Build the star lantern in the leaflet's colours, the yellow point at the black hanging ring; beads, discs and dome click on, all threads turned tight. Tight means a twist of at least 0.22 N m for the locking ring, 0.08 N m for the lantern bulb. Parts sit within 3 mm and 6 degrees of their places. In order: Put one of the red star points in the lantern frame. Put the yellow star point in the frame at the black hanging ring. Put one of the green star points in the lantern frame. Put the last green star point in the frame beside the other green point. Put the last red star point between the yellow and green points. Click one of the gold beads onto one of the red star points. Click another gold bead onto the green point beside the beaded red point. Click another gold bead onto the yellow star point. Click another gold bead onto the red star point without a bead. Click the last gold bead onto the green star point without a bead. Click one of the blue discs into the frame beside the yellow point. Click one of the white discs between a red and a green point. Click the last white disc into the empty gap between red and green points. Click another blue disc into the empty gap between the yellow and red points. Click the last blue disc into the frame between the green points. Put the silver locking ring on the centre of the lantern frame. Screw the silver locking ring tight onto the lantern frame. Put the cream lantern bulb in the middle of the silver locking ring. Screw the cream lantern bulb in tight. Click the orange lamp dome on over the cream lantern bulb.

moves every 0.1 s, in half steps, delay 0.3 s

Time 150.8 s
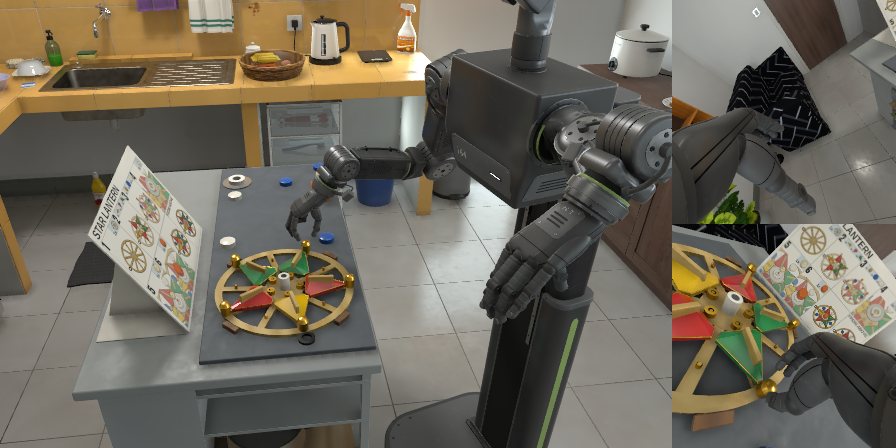C532 R479690547500600500404500471027t513520604i520559605m505559605r492534555l482533550e564659593 L553602378500600500593500537080t513510603i518411604m503410605r489410602l476412586e648570400

Rt500504500i500495500m500496500
Rt500504500i500495500m500495500
Rt500504500m500495500
Rt500504500m500496500
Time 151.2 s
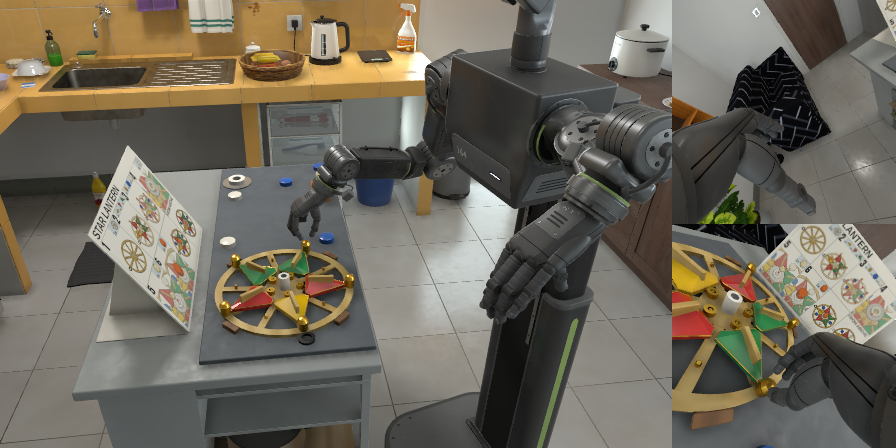C532 R479690547500600500404500471015t513525604i520552605m505554605r492534555l482533550e564659593 L553602378500600500593500537080t513510603i518411604m503410605r489410602l476412586e648570400

Rt500504499i499497499m500499499
Rt500501500i500499500m501499500
Rt500503499i500498499
Rt500506498i500497499m500497499r500500498l501500499
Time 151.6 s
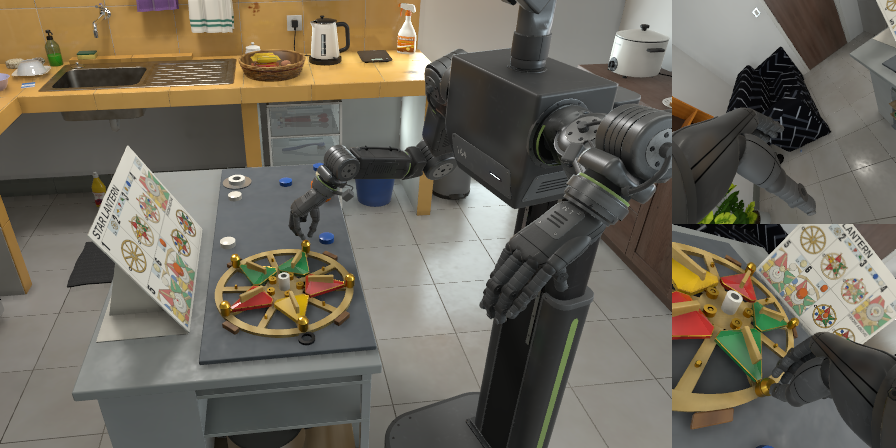C532 R479690547500600500404500471005t513530605i520547605m505548605r492534555l482533550e564659593 L553602378500600500593500537080t513510603i518411604m503410605r489410602l476412586e648570400

Rt499500500i500501500m500499500r500501500l501500500
R501500503t500501499i499500500m500499499r500500499
R501506503t501504498i499498499m500498499r500500499l500500499
R501512503t501509497i499495498m499496498r500500498l500500498
R502518501r500500498
